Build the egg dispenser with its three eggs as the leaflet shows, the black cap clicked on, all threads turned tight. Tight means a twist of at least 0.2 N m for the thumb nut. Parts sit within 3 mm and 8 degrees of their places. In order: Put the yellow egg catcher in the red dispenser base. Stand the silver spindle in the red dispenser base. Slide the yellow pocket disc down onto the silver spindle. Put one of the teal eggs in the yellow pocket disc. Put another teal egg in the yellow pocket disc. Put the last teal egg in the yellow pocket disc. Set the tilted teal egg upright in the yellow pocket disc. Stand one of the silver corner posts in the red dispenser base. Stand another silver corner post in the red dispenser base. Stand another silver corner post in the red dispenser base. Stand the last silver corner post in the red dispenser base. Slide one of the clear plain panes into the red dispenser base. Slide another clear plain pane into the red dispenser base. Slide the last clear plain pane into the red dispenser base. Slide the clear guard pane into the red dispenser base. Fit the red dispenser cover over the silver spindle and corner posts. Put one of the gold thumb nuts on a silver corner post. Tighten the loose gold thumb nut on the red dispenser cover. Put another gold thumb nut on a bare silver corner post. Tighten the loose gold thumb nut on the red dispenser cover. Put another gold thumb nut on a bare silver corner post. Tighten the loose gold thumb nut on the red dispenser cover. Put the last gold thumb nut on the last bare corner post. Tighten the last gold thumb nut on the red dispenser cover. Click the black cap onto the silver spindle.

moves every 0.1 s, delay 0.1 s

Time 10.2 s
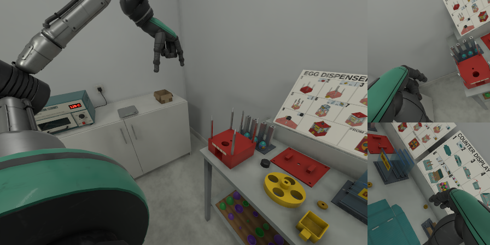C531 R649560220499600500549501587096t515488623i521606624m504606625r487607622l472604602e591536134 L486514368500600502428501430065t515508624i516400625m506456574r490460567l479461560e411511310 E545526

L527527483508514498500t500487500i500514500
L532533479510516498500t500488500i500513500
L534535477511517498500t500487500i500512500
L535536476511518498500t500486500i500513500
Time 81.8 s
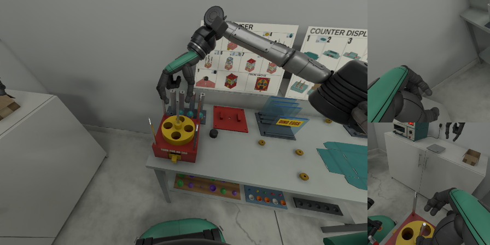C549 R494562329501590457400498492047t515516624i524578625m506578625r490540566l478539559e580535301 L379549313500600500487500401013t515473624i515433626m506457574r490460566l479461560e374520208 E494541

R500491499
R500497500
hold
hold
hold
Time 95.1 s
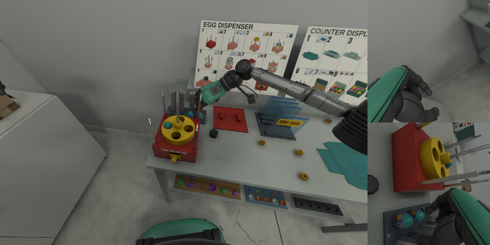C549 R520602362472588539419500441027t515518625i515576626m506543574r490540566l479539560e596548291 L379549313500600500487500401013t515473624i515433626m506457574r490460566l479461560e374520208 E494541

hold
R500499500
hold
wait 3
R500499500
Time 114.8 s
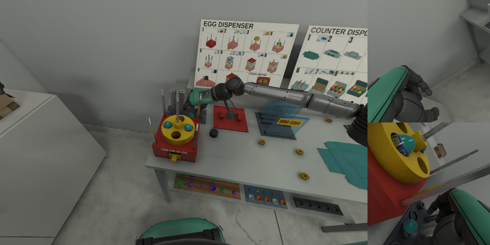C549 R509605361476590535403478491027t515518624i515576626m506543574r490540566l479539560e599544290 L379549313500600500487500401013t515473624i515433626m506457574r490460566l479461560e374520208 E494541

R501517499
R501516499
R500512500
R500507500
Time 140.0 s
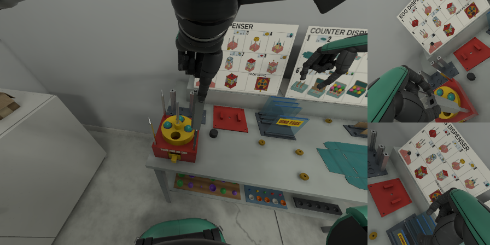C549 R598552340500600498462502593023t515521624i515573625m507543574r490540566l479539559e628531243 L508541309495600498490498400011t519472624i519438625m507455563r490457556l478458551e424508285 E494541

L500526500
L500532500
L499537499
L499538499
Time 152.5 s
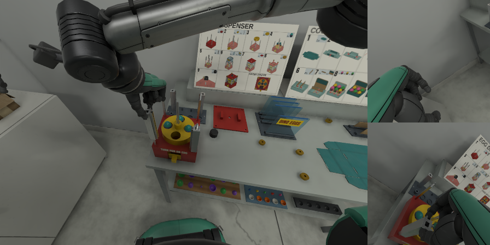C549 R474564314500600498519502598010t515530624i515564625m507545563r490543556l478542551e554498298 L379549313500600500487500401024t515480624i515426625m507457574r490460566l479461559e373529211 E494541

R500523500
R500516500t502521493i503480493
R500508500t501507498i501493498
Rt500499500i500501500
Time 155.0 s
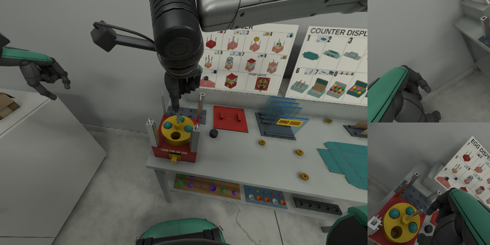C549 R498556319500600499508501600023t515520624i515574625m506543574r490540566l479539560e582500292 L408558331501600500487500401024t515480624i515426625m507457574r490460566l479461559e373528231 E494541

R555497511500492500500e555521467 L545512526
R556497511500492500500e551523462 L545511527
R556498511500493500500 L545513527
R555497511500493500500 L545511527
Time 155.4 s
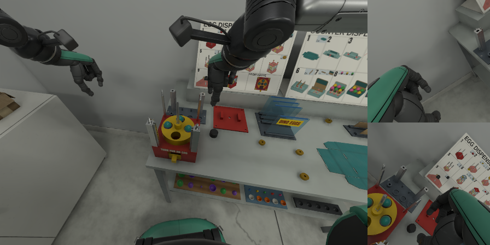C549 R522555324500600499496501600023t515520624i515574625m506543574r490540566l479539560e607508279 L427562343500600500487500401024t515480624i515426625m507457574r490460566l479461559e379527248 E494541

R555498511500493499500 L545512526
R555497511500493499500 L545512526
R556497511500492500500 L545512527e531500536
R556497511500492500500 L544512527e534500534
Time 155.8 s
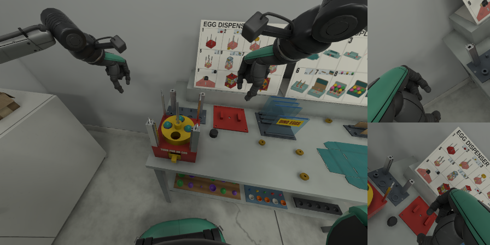C549 R546554329500600499486501599023t515520624i515574625m506543574r490540566l479539560e622520262 L446568355501600500487500401023t515480624i515426625m507457574r490460566l479461559e389528265 E494541

R556497511500493500500 L544511527e537502532
R555496512500493500500 L545511527e540503530
R555497511500492500500 L545512527e543504527
R555497511501492500500 L543512527e545505524
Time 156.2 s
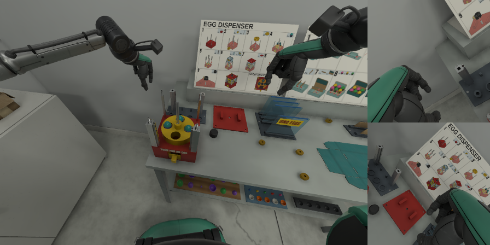C549 R569553335500600498475501597023t515520624i515574625m506543574r490540566l479539560e627528248 L465572367501600500487500401023t515480624i515426625m507457574r490460566l479461559e405528279 E494541

R552497511501493500500 L540510525e545504520
R546498509500494499500 L535510521
R534497507500495499500 L523510514
R522498505 L510512507
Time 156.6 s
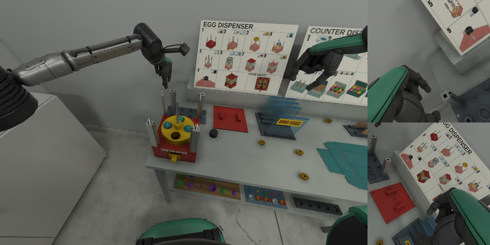C549 R591552339500600499465501594023t515520624i515574625m506543574r490540566l479539560e628531243 L482577378500600500487500401023t515480624i515426625m507457574r490460566l479461559e424531289 E494541

R510499502501499500500 L502508503
R503499500
hold
hold
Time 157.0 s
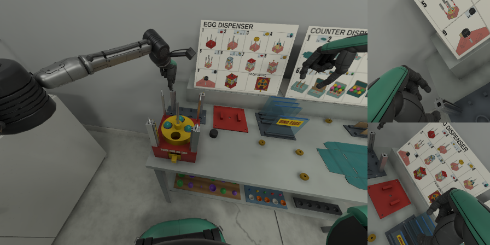C549 R598552341500600499463501593023t515520624i515574625m506543574r490540566l479539560e628532243 L485581380501600500487500401023t515480624i515426625m507457574r490460566l479461559e428532290 E494541

hold
hold
L499499500
hold
L499499500
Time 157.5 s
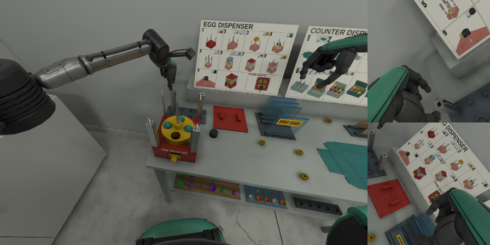C549 R598552341500600499463501593023t515520624i515574625m506543574r490540566l479539560e628532243 L485581380501600500487500401023t515480624i515426625m507457574r490460566l479461559e427532290 E494541

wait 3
L500505499
L500511499
L501516499
L501517500500501500500
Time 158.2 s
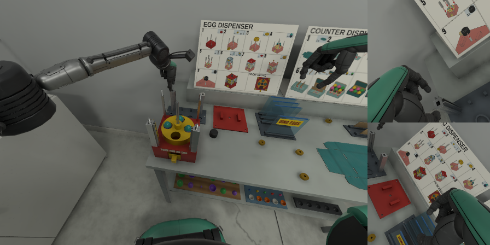C549 R598552341500600499463501593023t515520624i515574625m506543574r490540566l479539560e628532243 L485582380501600500487500401023t515480624i515426625m507457574r490460566l479461559e427533290 E494541

L501515500
L500511499
L500506499
hold
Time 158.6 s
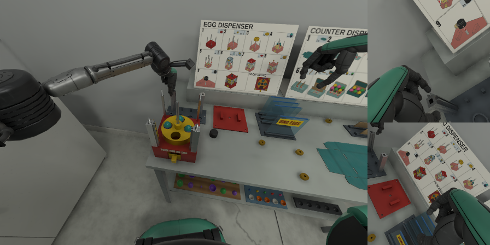C549 R598552341500600499463501593023t515520624i515574625m506543574r490540566l479539560e628532243 L485589380500600500486500401023t515480624i515426625m507457574r490460566l479461559e428536289 E494541

hold
Lt500498500i500502500
Lt500496500i500504500
Li500504500
Lt500497500i500505500
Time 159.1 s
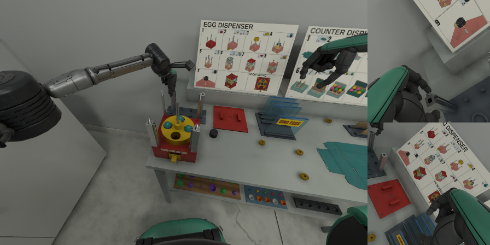C549 R598552341500600499463501593023t515520624i515574625m506543574r490540566l479539560e628532243 L485590380500600500487500401020t515477624i515429625m507457574r490460566l479461559e428537289 E494541

Lt500497500i500504500
Li500505500
Lt500497500i500505500
Lt500497500i500505500
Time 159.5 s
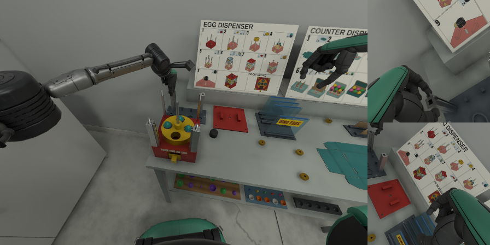C549 R598552341500600499463501593023t515520624i515574625m506543574r490540566l479539560e628532243 L485590380500600500487500401014t515474624i515434625m507457574r490460566l479461559e428537289 E494541

Lt500497500i500501500
Lt500495499i500506498r500500499
Lt501485496i502516495m500500498r500500497l500500498
Lt502475492i504526490m500500497
Lt503474491i505527489m500500497r500500497l501500497
Lt503472490i505527489m500500497r500500497
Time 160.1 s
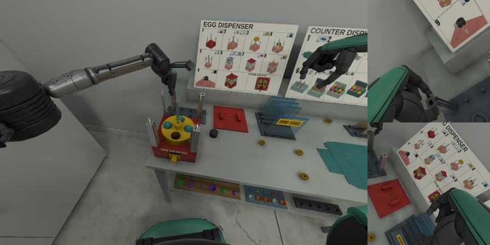C549 R598552341500600499463501593023t515520624i515574625m506543574r490540566l479539560e628532243 L485590380500600500487500401010t515472624i515438625m507456571r490460564l479460558e428537289 E494541

Li505526489m500500497r500500497l501499498
Lm500500497r500500497l500500498
Lm500500497r500500497l500500498
L500498500
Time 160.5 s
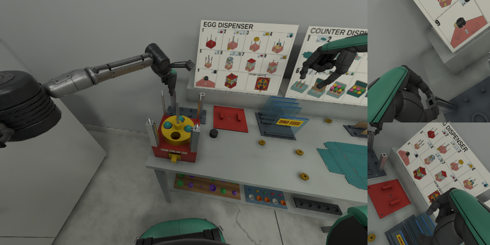C549 R598552341500600499463501593023t515520624i515574625m506543574r490540566l479539560e628532243 L485590380501600500487500401010t515472624i515437625m507456568r490460560l479460555e428537289 E494541

L500490500m500500497r500499497l500499498
L500481500
L500474499e499486501
L500472499m500499498r500499499l500499498e500485501
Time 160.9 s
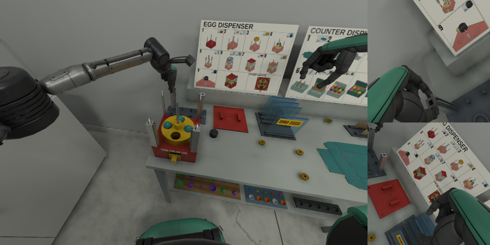C549 R598552341500600499463501593023t515520624i515574625m506543574r490540566l479539560e628531243 L485585380501600500487500401010t515472624i515438625m507456565r490459557l479459553e427535289 E494541

L500471498500502500500e498486500
L499472497499504500500
L498471494499509500500r499499499
L498469490500514500500
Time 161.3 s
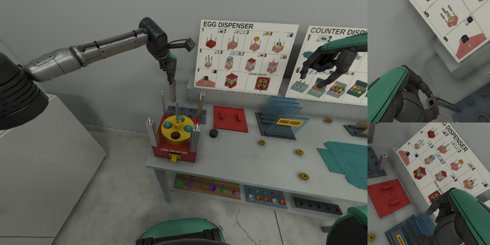C549 R598551341500600499463501593023t515520624i515574625m506543574r490540566l479539560e628531243 L485573379501600500482500402010t515472624i515438625m507455563r490458557l478458551e426529289 E494541

L497467483500522500500
L495466478500529500500
L494465476500534500500
L494466475499535500500
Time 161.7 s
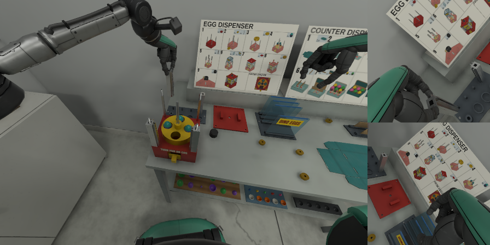C549 R598551341500600499463501593023t515520624i515574625m506543574r490540566l479539560e628531243 L484559371500600500449500414010t515472624i515438625m507455563r490458556l478458551e419526287 E494541

L495467475499535500500e493494496
L496467474499536500500e499492499
L495466474499536500500e504491501
L495467474499535500500e509491503
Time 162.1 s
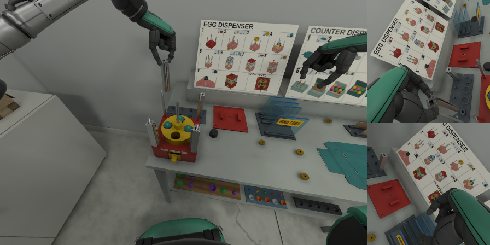C549 R598551341500600499463501593023t515520624i515574625m506543574r490540566l479539560e628531243 L482545360500600501413500450010t515472624i515438625m507455563r490458556l478458551e416524285 E494541

L495467475499535500500e514487504
L496469475498534500500
L496479479498529500500
L497491484499523500500
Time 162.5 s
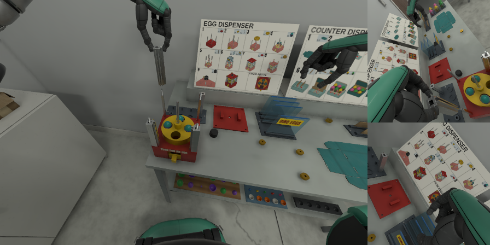C549 R598551341500600499463501593023t515520624i515574625m506543574r490540566l479539560e628531243 L480531350500600500400500497010t515472624i515438625m507455563r490458556l478458551e420519286 E494541

L498505491499513500500
L499512496
L500510499
hold
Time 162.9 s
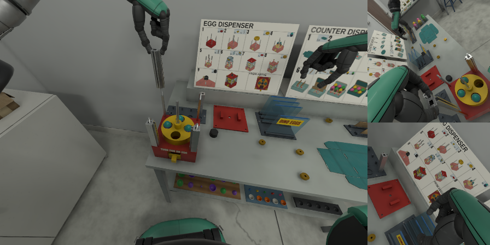C549 R598551341500600499463501593023t515520624i515574625m506543574r490540566l479539560e628531243 L480533346500600500401500514010t515472624i515438625m507455563r490458556l478458551e422520287 E494541

hold
hold
hold
L501503500500501500500
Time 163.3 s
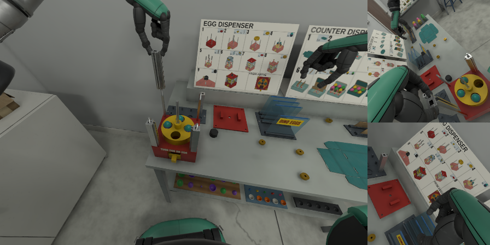C549 R598551341500600499463501593023t515520624i515574625m506543574r490540566l479539560e628531243 L480534346500600499401500513010t515472624i515438625m507455563r490458556l478458551e422520287 E494541

L502506500501502500500
L502507500501502500500
L501506500
hold
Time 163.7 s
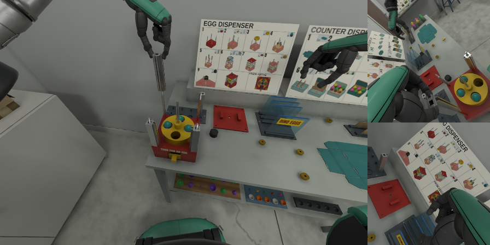C549 R598551341500600499463501593023t515520624i515574625m506543574r490540566l479539560e628531243 L480536346500600500401500516010t515472624i515438625m507455563r490458556l478458551e422522287 E494541

L500501500
hold
hold
L500507499
L500514499
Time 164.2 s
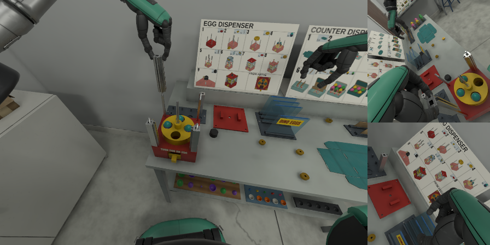C549 R598551341500600499463501593023t515520624i515574625m506543574r490540566l479539560e628531243 L480537347500600500401500516010t515472624i515438625m507455563r490458556l478458551e422522287 E494541

L499519500
L500521500e494507499
L500527500
L500532500
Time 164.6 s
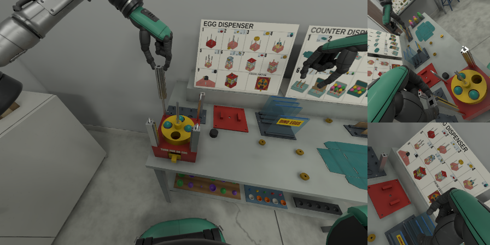C549 R598551341500600499463501593023t515520624i515574625m506543574r490540566l479539560e628532243 L480546347500600500401500516010t515472624i515438625m507455563r490458556l478458551e420526287 E494541

L500537500
L500537500
L500535500
L500530500
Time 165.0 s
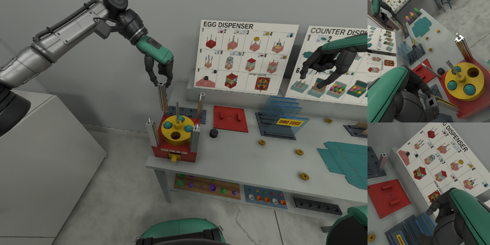C549 R598551341500600499463501593023t515520624i515574625m506543574r490540566l479539560e628531243 L480562347500600500401500515010t515472624i515438625m507455563r490458556l478458551e417534286 E494541

L500523500
L500516499t501479493i503520493
L500508499t500493498i501507498
Lt500501500i500499500
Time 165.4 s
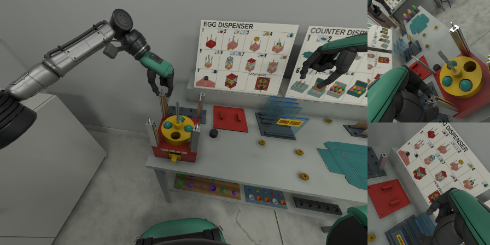C549 R598551341500600499463501593023t515520624i515574625m506543574r490540566l479539560e628531243 L480571347500600500401500515011t515472624i515437625m507455563r490458556l478458551e416539285 E494541

Li500499500
Lt500501500i500498500
Lt500502500i500498500
Lt500505500i500494500m500500502r500501501l500501501
Lt500507500i500492500m500501506r501503503
Lt500504500r500501506l501502505
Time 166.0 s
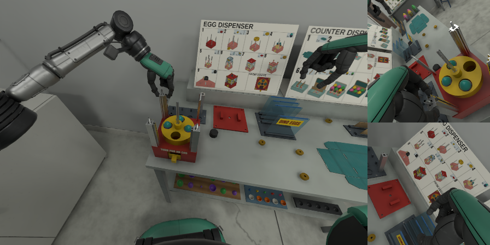C549 R598551341500600499463501593023t515520624i515574625m506543574r490540566l479539560e628531243 L480571347500600500401500515017t515476624i515433625m507455563r490458556l478459551e415540285 E494541

Lm499500506r500501505l501501504
Lm499500505
Lm500500505r500500502l501501503
Lm500500502r500500502
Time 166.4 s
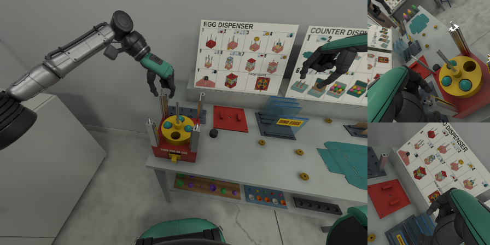C549 R598551341500600499463501593023t515520624i515574625m506543574r490540566l479539560e628531243 L480571347500600500401500515024t515480624i515427625m506456571r490460562l479460555e415540285 E494541

Lm500500501r500500502l500501503
Lm500500501r500500502
R498500500 L500498500r500500502
R491503504500501500500 L500490500l500499501
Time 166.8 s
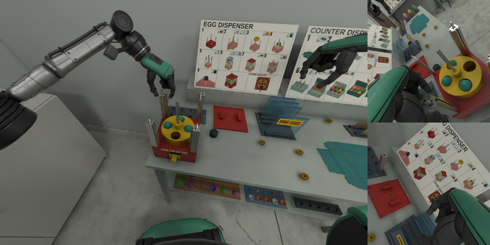C549 R598551341500600499463501593023t515520624i515574625m506543574r490540566l479539560e628531243 L480571347500600500401500515024t515480624i515426625m506456574r490460565l479462559e415540285 E494541

R482506509500503500500 L499481500500499500500e499488501
R470511514499506500500 L493472498500496500500
R460515518500508500500 L483468495500493500500
R453517521500509500500 L468475490500487500500
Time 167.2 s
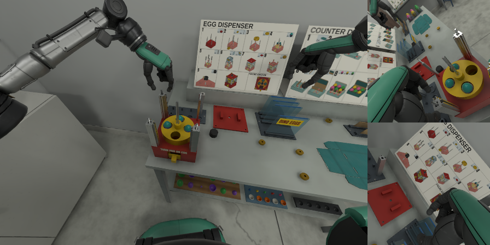C549 R590554344500600499467501595023t515520624i515574625m506543574r490540566l479539560e627530247 L479564347499600500401499513024t515480624i515426625m506456574r490460566l478461559e414536285 E494541

R451517522500510500500 L455487486500480500500
R451517522500510500500e486483535 L449494484500477499500e451501465
R451518522501510500500 L448495483500477499500e455499462
R452517522501510499500 L449495483499478500500e460498459
